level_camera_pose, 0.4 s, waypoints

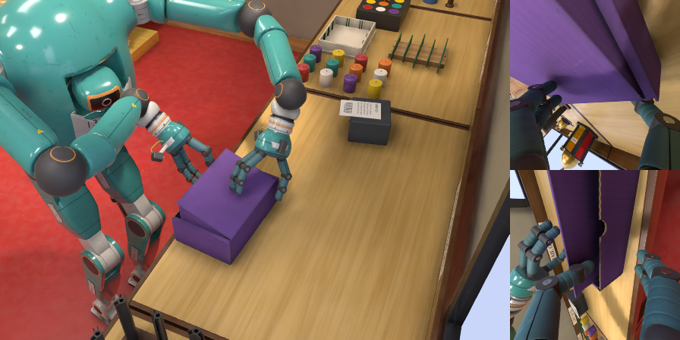R -117 841 908, 72 64 -27, -57 77 29, 61, tips 0 -10 143, 12 69 148, -12 68 148. L 3 849 840, -31 79 -52, 83 50 26, 102, tips 0 59 146, 12 -62 145, -12 -58 147. Base. Camera 933, 0 68 73, 100 1 0
R471710477572564473443577529061t500500500i500500500m500500500 L501712460469579448583550526102t500500500i500500500m500500500 B500500500

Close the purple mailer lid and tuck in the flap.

R464703472558578479430562535066t500495503 L499715463471583453592538509098t500499500i500509502
